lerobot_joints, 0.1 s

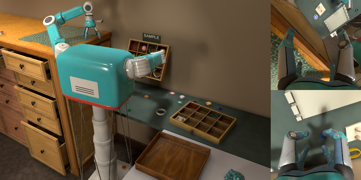R joints 80 17 -92 84 81 -70 64, 399 4 71, 0 1 -100, 93 36 0, 52, tips 0 -33 123, 33 0 123, 0 33 123, -33 0 123. L joints 98 76 -60 107 -63 109 -31, 386 290 461, 0 0 -100, 0 -100 0, 126, tips 0 73 123, 73 0 123, 0 -73 123, -73 0 123. Torso joints 539. Base. Camera -1083 -797 1021, 78 38 -50, 43 -90 -2
{"right_j1.pos": 79.9, "right_j2.pos": 16.6, "right_j3.pos": -92.1, "right_j4.pos": 84.3, "right_j5.pos": 81.5, "right_j6.pos": -69.5, "right_j7.pos": 63.9, "right_grip.pos": 41, "right_thumb_x.pos": 0.0, "right_thumb_y.pos": -32.5, "right_thumb_z.pos": 123.2, "right_index_x.pos": 32.8, "right_index_y.pos": 0.0, "right_index_z.pos": 123.1, "right_middle_x.pos": 0.0, "right_middle_y.pos": 32.8, "right_middle_z.pos": 123.0, "right_ring_x.pos": -32.6, "right_ring_y.pos": 0.0, "right_ring_z.pos": 123.3, "left_j1.pos": 97.6, "left_j2.pos": 75.5, "left_j3.pos": -59.9, "left_j4.pos": 106.5, "left_j5.pos": -63.3, "left_j6.pos": 108.9, "left_j7.pos": -31.1, "left_grip.pos": 100, "left_thumb_x.pos": 0.0, "left_thumb_y.pos": 72.7, "left_thumb_z.pos": 123.1, "left_index_x.pos": 72.8, "left_index_y.pos": 0.0, "left_index_z.pos": 123.1, "left_middle_x.pos": 0.0, "left_middle_y.pos": -72.8, "left_middle_z.pos": 123.1, "left_ring_x.pos": -72.8, "left_ring_y.pos": 0.0, "left_ring_z.pos": 123.1, "t1.pos": 539.2, "forward.pos": 0.0, "left.pos": 0.0, "turn_left.pos": 0.0}

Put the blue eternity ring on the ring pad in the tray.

{"right_j1.pos": 79.2, "right_j2.pos": 10.4, "right_j3.pos": -92.2, "right_j4.pos": 75.2, "right_j5.pos": 82.0, "right_j6.pos": -69.7, "right_j7.pos": 56.4, "right_grip.pos": 41, "right_thumb_x.pos": 0.0, "right_thumb_y.pos": -32.2, "right_thumb_z.pos": 123.1, "right_index_x.pos": 32.9, "right_index_y.pos": 0.0, "right_index_z.pos": 123.0, "right_middle_x.pos": 0.0, "right_middle_y.pos": 32.9, "right_middle_z.pos": 123.0, "right_ring_x.pos": -33.0, "right_ring_y.pos": 0.0, "right_ring_z.pos": 123.3, "left_j1.pos": 97.6, "left_j2.pos": 75.4, "left_j3.pos": -59.9, "left_j4.pos": 106.5, "left_j5.pos": -63.3, "left_j6.pos": 108.9, "left_j7.pos": -31.0, "left_grip.pos": 100, "left_thumb_x.pos": 0.0, "left_thumb_y.pos": 72.7, "left_thumb_z.pos": 123.1, "left_index_x.pos": 72.8, "left_index_y.pos": 0.0, "left_index_z.pos": 123.1, "left_middle_x.pos": 0.0, "left_middle_y.pos": -72.8, "left_middle_z.pos": 123.1, "left_ring_x.pos": -72.8, "left_ring_y.pos": 0.0, "left_ring_z.pos": 123.1, "t1.pos": 539.2, "forward.pos": 0.0, "left.pos": 0.0, "turn_left.pos": 0.0}
